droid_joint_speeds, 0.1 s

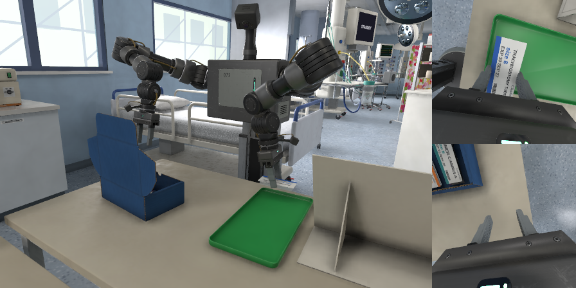R joints 114 36 -119 128 -67 -3 -2, 465 -248 146, 17 0 -98, 1 -100 0, 52. L joints 106 28 -129 139 -73 -8 111, 351 299 72, -3 26 -97, 99 11 0, 51. Torso joints 712. Base. Camera 1231 667 459, -78 -56 -27, -58 81 2

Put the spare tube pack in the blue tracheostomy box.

[0.00, 0.01, 0.00, 0.00, 0.00, 0.00, -0.01, 0.52, 0.04, -0.18, 0.19, -0.44, -0.07, -0.04, -1.62, 0.64, 0.000, 0.000, 0.000, 0.00]
